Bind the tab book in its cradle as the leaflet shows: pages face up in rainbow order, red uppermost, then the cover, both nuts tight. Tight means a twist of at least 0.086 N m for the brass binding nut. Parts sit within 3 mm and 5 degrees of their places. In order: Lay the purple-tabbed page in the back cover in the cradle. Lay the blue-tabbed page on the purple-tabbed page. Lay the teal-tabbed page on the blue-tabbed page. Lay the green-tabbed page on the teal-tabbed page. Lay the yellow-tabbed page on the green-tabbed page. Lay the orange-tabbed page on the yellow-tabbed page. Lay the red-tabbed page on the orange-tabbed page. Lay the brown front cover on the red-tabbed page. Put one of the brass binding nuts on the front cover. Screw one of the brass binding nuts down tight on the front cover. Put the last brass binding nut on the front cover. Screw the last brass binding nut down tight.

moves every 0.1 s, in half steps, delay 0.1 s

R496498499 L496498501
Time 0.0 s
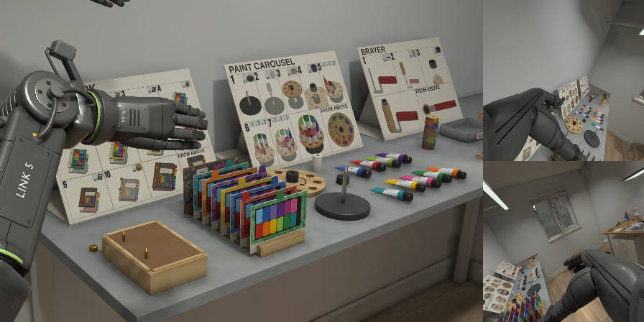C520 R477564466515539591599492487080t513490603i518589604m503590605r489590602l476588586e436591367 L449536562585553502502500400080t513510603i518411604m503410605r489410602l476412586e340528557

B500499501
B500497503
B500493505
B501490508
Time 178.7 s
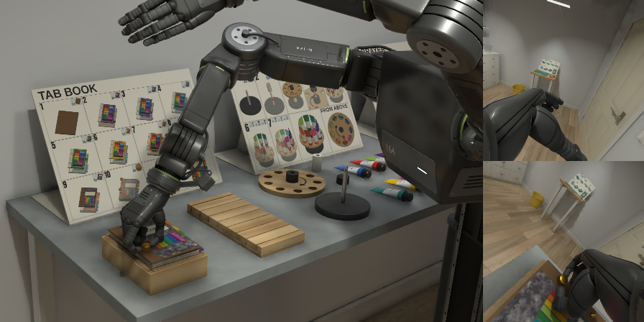C520 R463644522500600501433501426007t514526591i515554591m506536562r492534555l482533550e505567601 L466536498422553533538500592080t513510603i518411604m503410605r489410602l476412586e568528459

R502498499500504500500t500498500
R502498499500534500500t500502498i501495498r500500499l500500499
R502498501500570500500t501509494i502489494m500500498r500500498l501500498
R502498501500596500500t502517490i503483490m500500497r500500497
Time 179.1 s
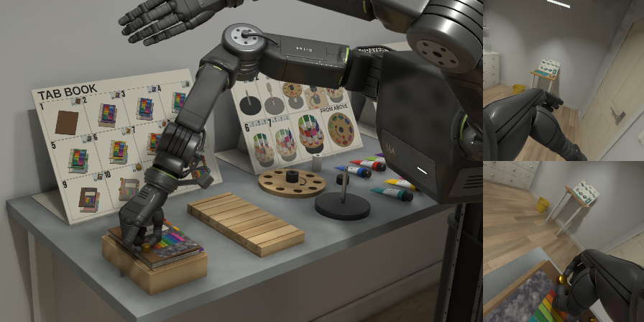C520 R462643522500600501432501427006t514527591i515554591m506536562r492534555l482533550e505566601 L466536498422553533538500592080t513510603i518411604m503410605r489410602l476412586e568528459

R504496501499608502500t503518489i504484490l501500498
R504496499501612502500t503519489i503483490m500500497r500500498l501500498
R504498499501610502500t504517490i502484491r500500498e504530429
R504498499501584502500t502507497i502493497m500500499r500500499l500501500
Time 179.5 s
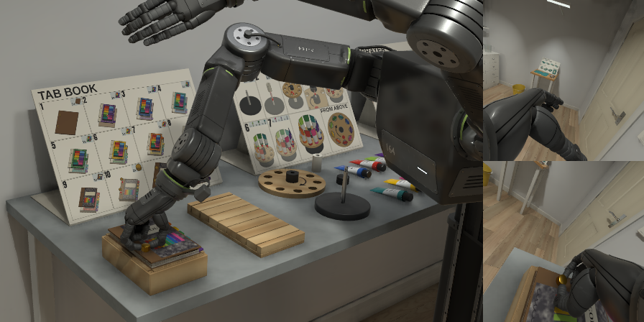C520 R463643522501600500402501480002t513528590i515551590m506536559r492534552l483533547e505566593 L466536498422553533538500592080t513510603i518411604m503410605r489410602l476412586e568528459

Rt501500499i502501499m500500502r500500501l500500501
R502500501500488500500t500499499i501502499m500500502
R501500498500436500500t501498500i501503500
R500498500500402500500t501497501i500503500
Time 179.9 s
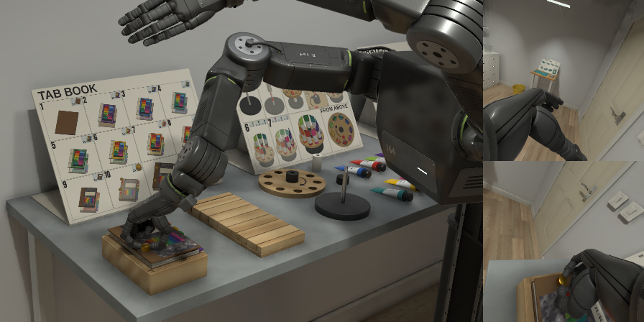C520 R463644522500600500401500512004t512527590i517552590m506536559r492534553l483533548e506569587 L466536498422553533538500592080t513510603i518411604m503410605r489410602l476412586e568528460

R501496502500388500500
R499496502500384500500
R498496501498384499500t501502499i498500501m500500503r500500503l500500502
R498496499496416501500t501506499i498497501
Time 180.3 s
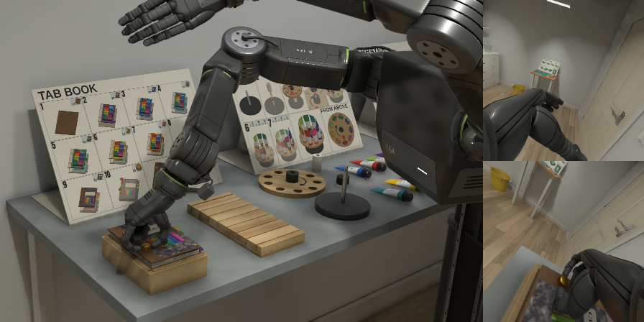C520 R463644522501600502413501451008t513524591i517555590m506536560r492534553l483533548e505568599 L466536498422553533538500592080t513510603i518411604m503410605r489410602l476412586e568528459

R500498500t501505500
R502498501498488501500i500496500
R502500501500502500500t500499499i500498499
R502498501500532500500t501507495i502491495m500500498r500500498l500500499
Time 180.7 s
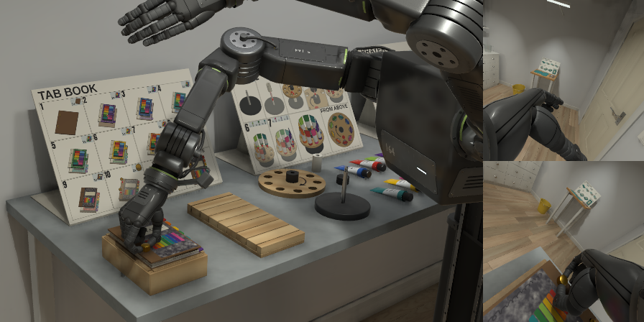C520 R462643522500600500436500423004t514528591i515553592m506536562r492534556l482533550e505569603 L466536498422553533538500592080t513510603i518411604m503410605r489410602l476412586e568528459

R502498501500570500500t502515490i503484490m500500497l500500498
R502496501500598500500t503519489i504482489r500500497
R502496501499608502500t503518489m500500497l501500498
R504496499499612502500t504520488i502481488m500500497r500500498l501500498
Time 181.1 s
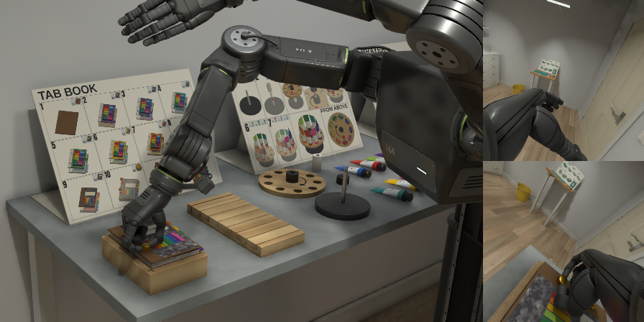C520 R463644522501600500414501448003t513528590i516551591m506536560r492534554l482533548e505568599 L466536498422553533538500592080t513510603i518411604m503410605r489410602l476412586e568528459

R504498501501610502500i504482488r500500498e508508417
R502500501501582502500m500500497r500500498l500500498
R502500501
Rt505520487m500500497r500500498l500500498
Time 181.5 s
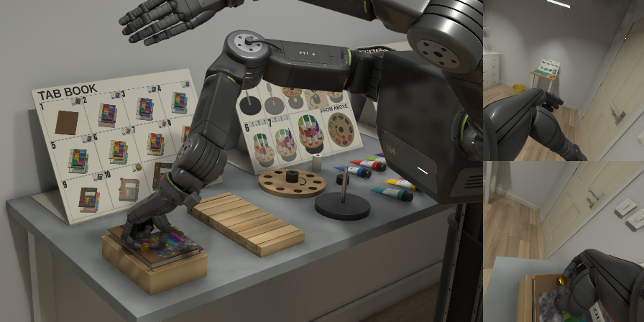C520 R463643522500600500400500509002t513528590i515551592m506536557r492534551l483533546e506568588 L466536498422553533538500592080t513510603i518411604m503410605r489410602l476412586e568527459

R499500502500504500500
hold
R502500501500500500500m500501499r499501498l500501499
hold
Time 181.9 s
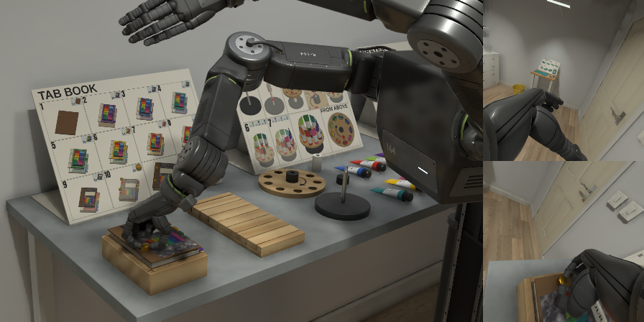C520 R463643522500600500401500516002t513528590i515551592m506536554r492533549l483533544e506569586 L466536498422553533538500592080t513510603i518411604m503410605r489410602l476412586e568528459

hold
hold
R502498501
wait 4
R500500500500504500500t502512494i502489494
R500500500500500500500t500501500i500499500
R499500502500466500500t500499500i500501500
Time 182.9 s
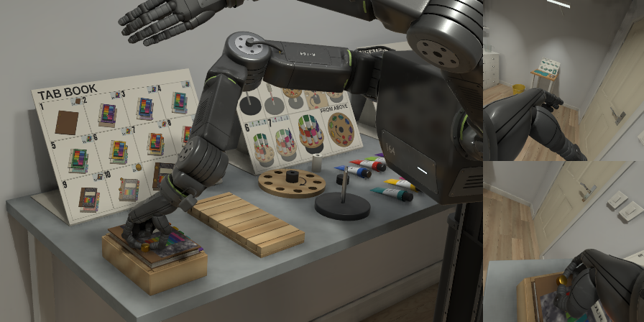C520 R463643522500600500401500516003t513528590i515551592m506537553r491534548l482534544e506569586 L466536498422553533538500592080t513510603i518411604m503410605r489410602l476412586e568527459

R499500502500424500500t500498500i500502500
R499498502500396500500t501498500i500502500
R499498502500386500500t500497500i499503500
R499496502500386500500t500495501i499504500m500499503r500500502l500500501
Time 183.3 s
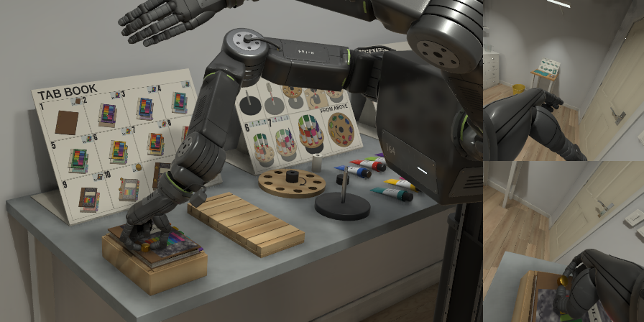C520 R463644522500600500402500480006t513526591i515553592m506537553r491534548l482534544e505568593 L466536498422553533539500592080t513510603i518411604m503410605r489410602l476412586e568527459

R498496499498392499500t501503500i500497500m499499509r500499508l500499507
R498496499496424501500t501505500i501495500
R498498499t501505499r500500505
R500498500498490501500t500503499i500500499m500501502l500500501
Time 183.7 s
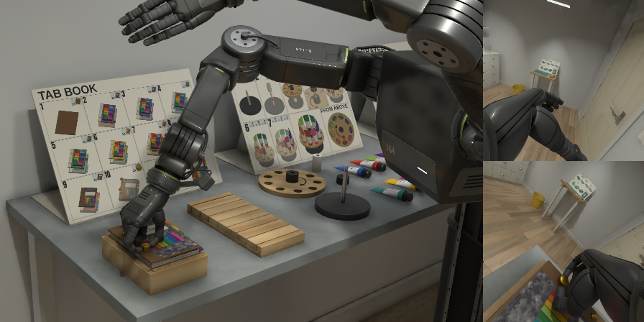C520 R463644522501600501433501426005t514526591i515553592m505536560r492533554l482533549e505568602 L466536498422553533538500592080t513510603i518411604m503410605r489410602l476412586e568527459

R502498499500506500500t501504497i501493496m500501500
R504498501500536500500t502512493i503486492m500500498r500500498l501500498
R502496501500572500500t503519488i504480487m500500497
R502496501500598500500r500500497l501500498
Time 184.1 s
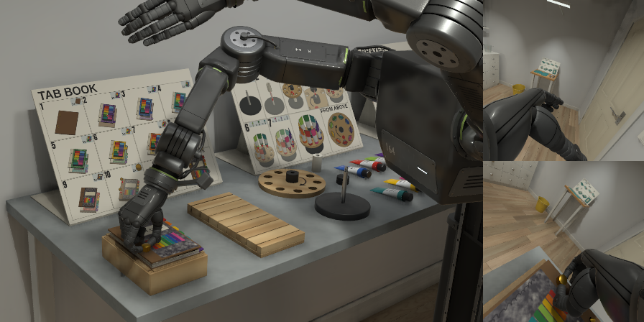C520 R462644522500600501431501427003t514528590i515551591m505537561r492534555l482533550e505568602 L466536498422553533538500592080t513510603i518411604m503410605r489410602l476412586e568527459

R504496501499610502500t502520488i504481488m500500497l501500498e502498436
R504498501499612502500i504481487r500500498
R504498501501608502500t502517490i503484490r500500498l500500499
R504500499501580502500t501507497i501494497m500500501r500500499
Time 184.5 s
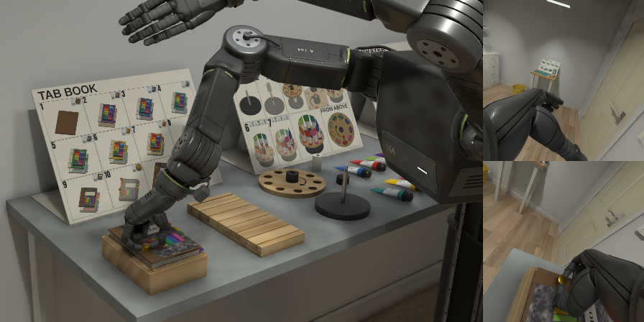C520 R463643522501600500402501481003t515528591i515550592m505536558r492534552l483533547e505567593 L466536498422553533538500592080t513510603i518411604m503410605r489410602l476412586e568527459

Rt501500500i500501500r500500501l500500501
R500500500502484501500t501498500i500502500
R500500500500432500500t501498500i500502500
R499498502500400500500t501498500i500503499
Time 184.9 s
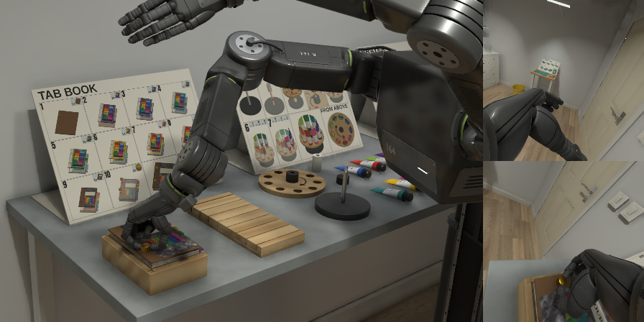C520 R463644522500600500401500511005t514526591i515551592m505536558r492533552l482533547e506568587 L466536498422553533538500592080t513510603i518411604m503410605r489410602l476412586e568528459

R501496502500386500500t500496500i499506500m500500501e496490571
R499496502500384500500t500496500i499505500m500500502r500500501l500500501
R500496500498388499500t500502499i500498500m500500504r500500503l500500502
R498496499496420501500t500506500i500495500l500500502
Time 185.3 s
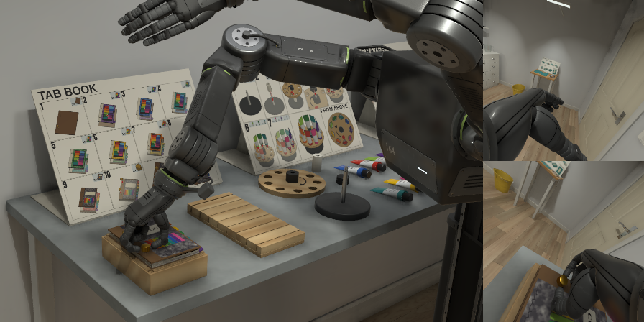C520 R463644522501600502414502449011t515522591i515556592m505536559r492533553l482533548e505566598 L466536498422553533538500592080t513510603i518411604m503410605r489410602l476412586e568527459

R498498499t500505500
R500500500498490501500t500504500i500500499
R502500501500504500500t500499500i500499500
R504498501500534500500t500504497i501493497m500500499r500500499l500500499
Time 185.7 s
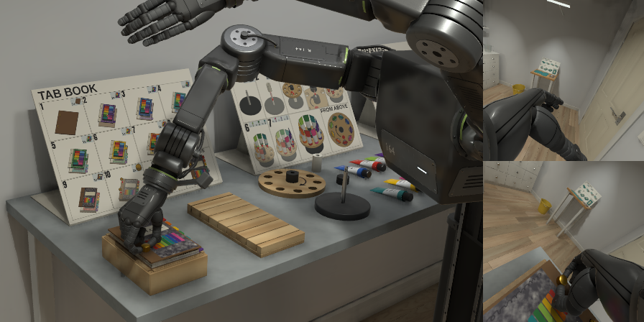C520 R462644522500600500437500423005t515527591i515553592m505536562r492533556l482533550e505568602 L466536498422553533538500592080t513510603i518411604m503410605r489410602l476412586e568527459

R501496502500570500500t501509494i502487494m500500497r500500497l500500498
R502496501500596500500t501508495i502489494l501500498
R504496499499608502500t501509495i502490494m500500497l501500498
R504496499501612502500t502512494i503489493m500500497r500500498l501501498
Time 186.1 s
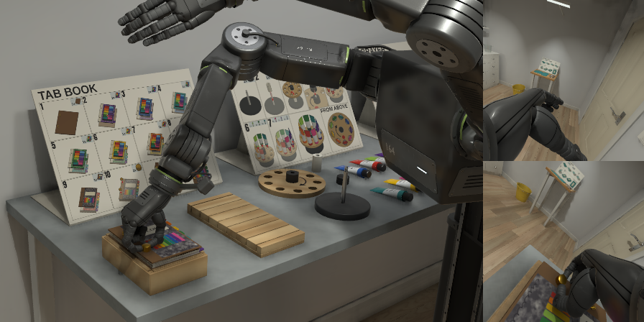C520 R462644522501600500414501448002t514527589i515549591m505536560r492533553l482533548e505566598 L466536498422553533538500592080t513510603i518411604m503410605r489410602l476412586e568527459

R504496499501610502500t502511495i502490494m500500498l500500499e505526427
R504498499501584502500t501505498i501496498m500500501r500500499
Rt501500500i500501500r500500501l500500501
R502500499500488500500t501499500i500502500l500500501
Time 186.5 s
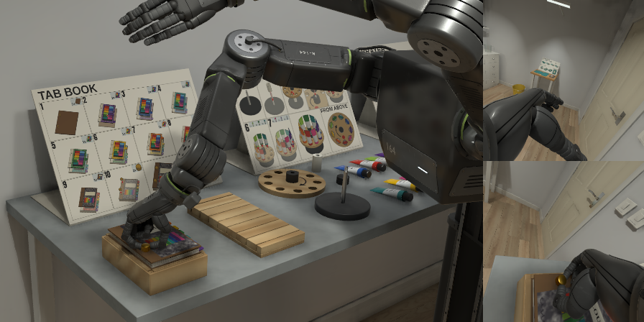C520 R463644523501600500400501509002t514527590i515549591m505536558r492533552l482533547e506569588 L467536498422553533538500592080t513510603i518411604m503410605r489410602l476412586e568527459

R500498500500436500500t501498500i500502500
R499496502500402500500t500497500i499502499
R499496502500388500500t500496500i500503499
R500496500500384500500
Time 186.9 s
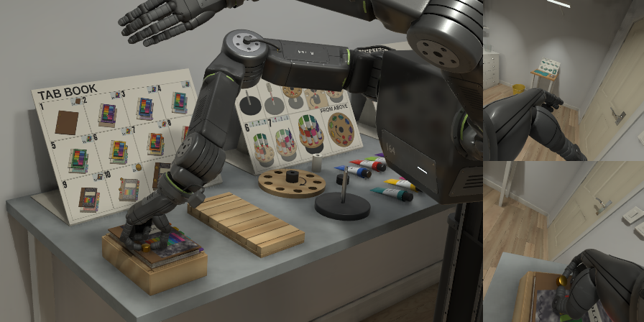C520 R463644522501600500401501484006t514525590i515551591m505536559r492533553l482533548e505568593 L466536498422553533538500592080t513510603i518411604m503410605r489410602l476412586e568527459

R500496500498384501500t501501501i500500501m500500503r500500503l500500502
R498498499496416501500t501504500i500497501
R500498500i500501501l500500502
R502500501498488501500t500504500
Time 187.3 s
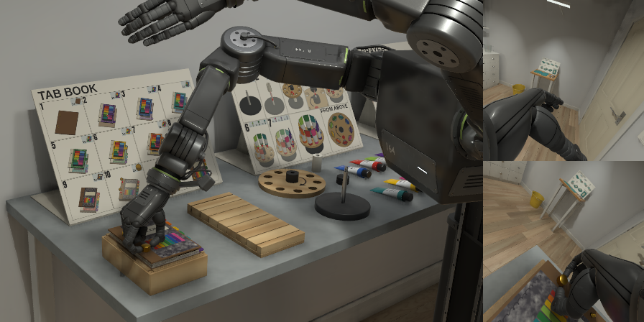C520 R463644522500600501432501426008t514524590i515553592m505536561r492533555l482533549e505569602 L466536498422553533538500592080t513510603i518411604m503410605r489410602l476412586e568527459

R502500501500502500500t500503500
R502498501500534500500
R502496501500570500500t500502500i499500500
R502496501500596500500t500499500i500499500
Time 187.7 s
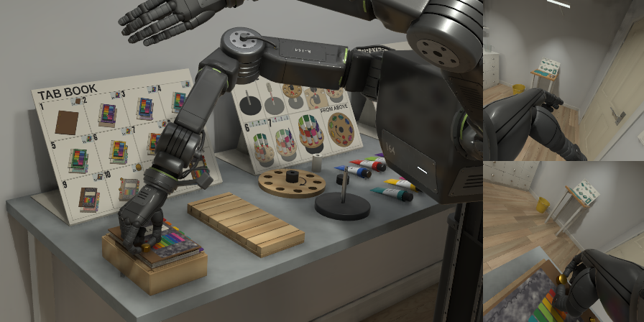C520 R462644522500600501432501427005t515527590i515555592m505536562r492533556l482533550e505569602 L466536498422553533538500592080t513510603i518411604m503410605r489410602l476412586e568527459

R502496501499608502500t501505497i501493497m500500499r500501499l500500499
R504498499499612502500t502512493i503486493m500500497r500500497l500500498
R504498499501610502500t503518490i504483490m500500498r500500498l501500498e508508415
R505498497501584502500t503514492i502489493
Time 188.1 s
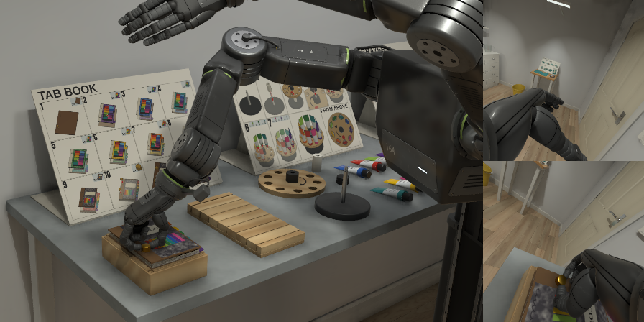C520 R463644523501600500402501480003t514527590i516550590m505536561r492534555l482533549e505568594 L466536498422553533538500592080t513510603i518411604m503410605r489410602l476412586e568527459

R503500497t502505497i500498498m500500501r500500501l500500501
R501500498502488501500t501496500i499506501m500500502r500500502
R500500500500436500500t502494501i499507502
R500498500500402500500t502494501i499508502l500500501
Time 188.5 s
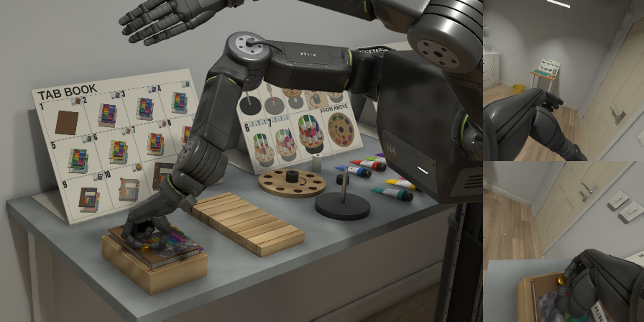C520 R463644522500600500401500512003t512527590i515551590m505536561r492534554l482533549e506569587 L466536498422553533539500592080t513510603i518411604m503410605r489410602l476412586e568527459

R502496501500388500500t501496501i499504501m500500501
R501496502500384500500t500499500
R499496502498388499500t500501500i500499500
R498496499496416501500t500505500i500495500
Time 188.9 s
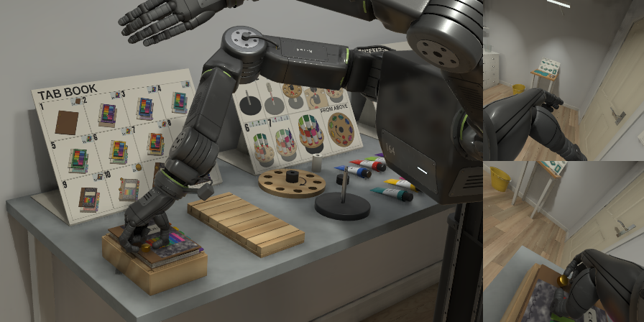C520 R463644522501600502413502451013t514521591i514558592m505536562r492534555l482533550e505567598 L466536498422553533538500592080t513510603i518411604m503410605r489410602l476412586e568527459

Ri500499500
R500498500498486501500t500504500i500501500
R502498501500500500500e500496492
R502498501500530500500e501488482
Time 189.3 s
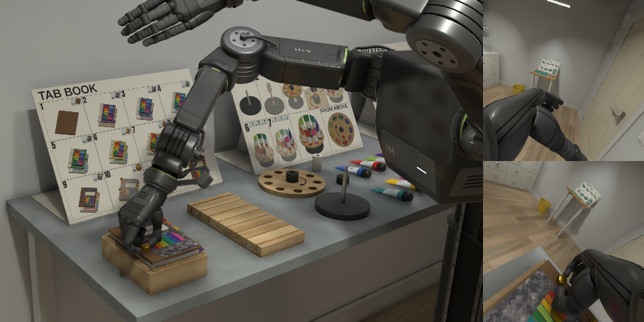C520 R462644522500600500436500423008t514526591i514556592m505536562r492534555l482533550e505569603 L466536498422553533538500592080t513510603i518411604m503410605r489410602l476412586e568527459

R502496501500566500500t500501500
R502496501500594500500t500502500
R502498501499608502500
R502498501501612502500t500498499i500499499
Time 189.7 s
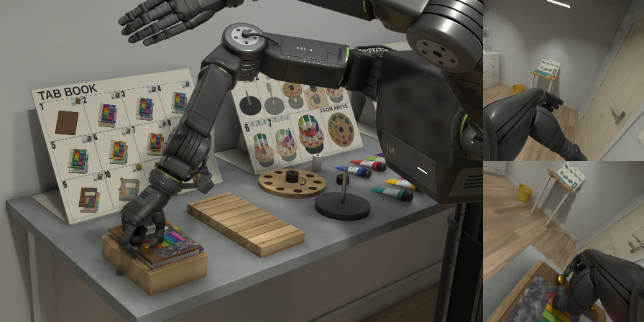C520 R462644522501600501415501447007t514527591i514557592m505536562r492534555l482533550e505566599 L466536498422553533538500592080t513510603i518411604m503410605r489410602l476412586e568527459

R504500499501612502500t501504497i501493497m500500499r500500499l500500499
R504500499501584502500t502512493i502486494m500500497r500500498l500500498
R504498499501548502500t504520489i504482490r500500497l501500498
Ri503487493m500500497l501501498
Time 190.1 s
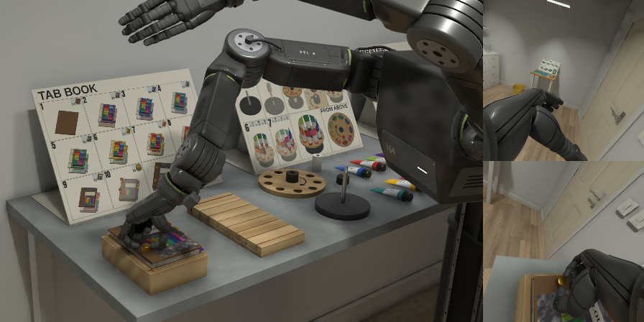C520 R463644522501600500400501508004t512526590i515551589m505536561r492534555l482533549e506568587 L466536498422553533538500592080t513510603i518411604m503410605r489410602l476412586e568527459

R500498500t505521488i503486492m500500497r500500498l501501498
Rr500500498
Rt505519489i503487493m500500498l500500499
R500500500500502500500t502509496i501494497m500500501
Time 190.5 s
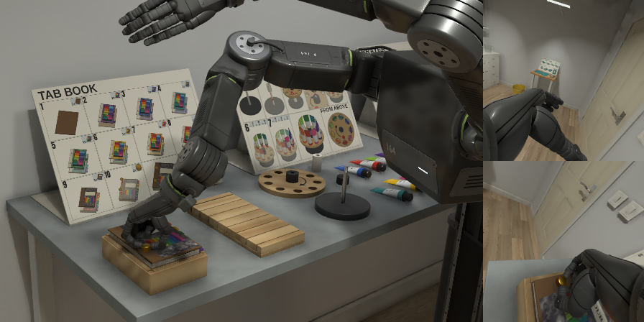C520 R463643522500600500401500516002t512528591i515550590m505536557r492534552l483534546e506568585 L467536498422553533538500592080t513510603i518411604m503410605r489410602l476412586e568527459

R500502500500504500500t500499499i500500499r500500501l500500501
R500502500500476500500t500498500i500501500
R500500500500436500500t500497501i500502500
R502498501500402500500t501497500i500503500
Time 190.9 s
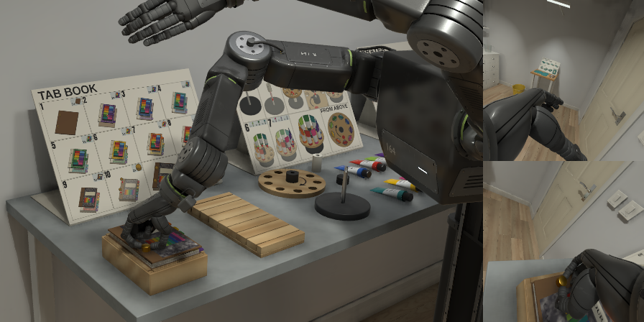C520 R463644522500600500401500514004t511526590i515550589m505536558r492534552l482534547e506568586 L466536498422553533538500592080t513510603i518411604m503410605r489410602l476412586e568528459

R501496502500388500500e495490573
R499496502500384500500t500498500
R499496502500386500500t502500500i499502502m500500504r500500503l500499503
R498496499498412501500t503505500
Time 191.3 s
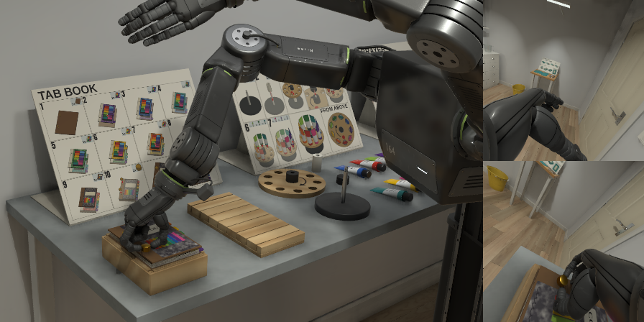C520 R463644522501600501412501452008t512524590i515553589m505536558r492534552l482534547e505566598 L466536498422553533538500592080t513510603i518411604m503410605r489410602l476412586e568527459

Ri499502502
R500498500
R502500501498500499500
R502498501501526498500t501500499i501497499
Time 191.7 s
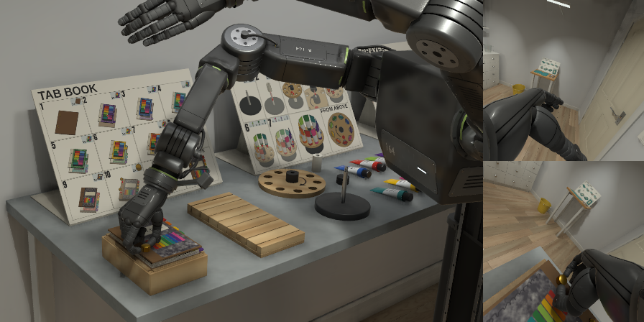C520 R462644522500600501436500423006t514527591i514555592m505536562r492534555l482533550e505567602 L466536498422553533538500592080t513510603i518411604m503410605r489410602l476412586e568527459

R502498501501562498500t501507496i502490496m500500498r500500498l500500498
R502496501500592500500t502514491i503484491m500500497
R502496499499608502500t502518489i503483489r500500497l501500498
R504496499501612504500t503518489i503484490m500500497l501500498
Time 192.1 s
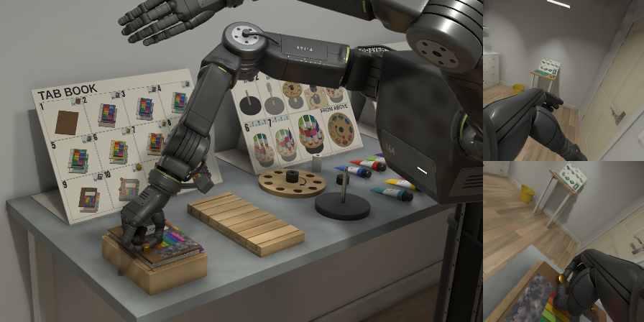C520 R462644522502600501417502445002t514528590i515551590m505536560r492534554l482533549e505566599 L466536498422553533538500592080t513510603i518411604m503410605r489410602l476412586e568527459

R502496499501612502500t503519489e505524427
R502498499501590502500t502509496i501492496m500500499
R502500499500556500500t501500499i499500499m500500502r500500501l500500501
R500500500499502502500t502498500i499502499m500500502
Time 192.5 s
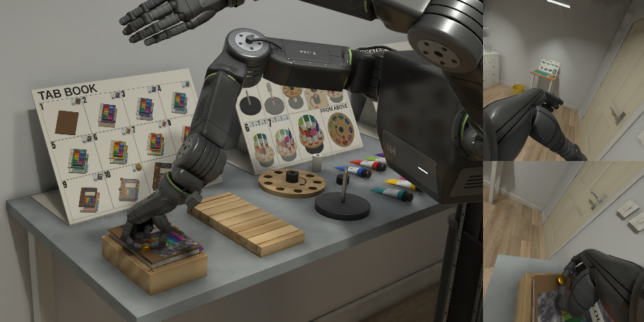C520 R463643522501600500400501507002t512528590i516551591m505536558r492533552l483533547e506568588 L467536498422553533538500592080t513510603i518411604m503410605r489410602l476412586e568528459

R500500500500446500500t502498501i499503500
R499498502500406500500t502498501i499503500
R499496502500388500500
R499496502499384502500t501499500
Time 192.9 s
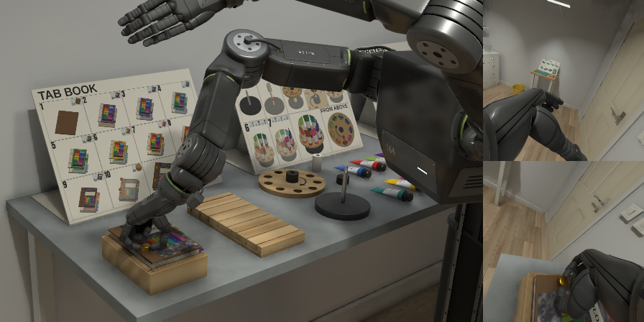C520 R463644522501600500401501488006t513525591i515553590m505536560r492533553l482533548e505568592 L466536498422553533538500592080t513510603i518411604m503410605r489410602l476412586e568528459

R499496502498386501500t501499499i500502500m500500501r500500501l500500501
R498496499498408501500t501506499i500497501m500500503r499500502l500500502
R498496499t500505500
R500498500t500504500
